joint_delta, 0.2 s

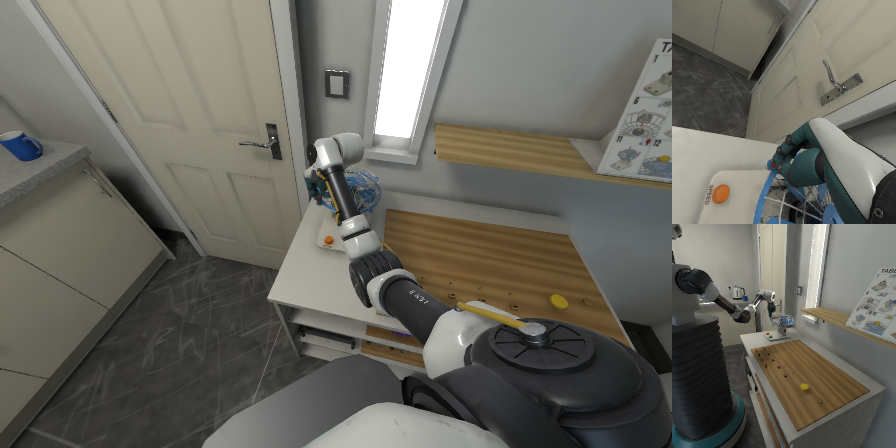R joints 42 7 80 19 -89 -25, 619 -247 190, -1 -6 -100, 90 44 -4, 0, tips 15 43 123, 23 49 125, 6 54 125, -10 42 58, -22 41 53. Torso joints 385. Base. Head -26 47. Camera 71 -38 705, 60 -30 -74, -44 -90 1

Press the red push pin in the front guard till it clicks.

R499500497500502499500t503517493i497492496m500490495r499501498l500500500 B500500500
